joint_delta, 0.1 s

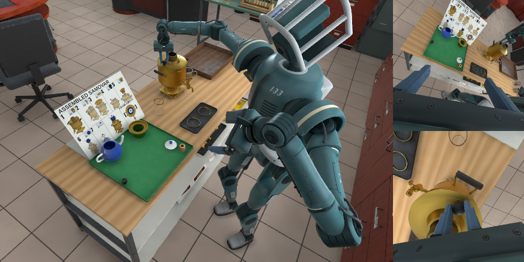R joints 40 88 -44 63 -89 86 -101, 335 -685 268, -1 1 -100, 97 -26 -1, 24. L joints 69 64 -28 124 -66 82 24, 373 171 533, 28 -69 -66, -69 -62 36, 110. Torso joints 492. Base. Camera 648 611 1056, -28 -64 -72, -94 33 7

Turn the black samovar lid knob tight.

R493503503504500496772489 B500500500
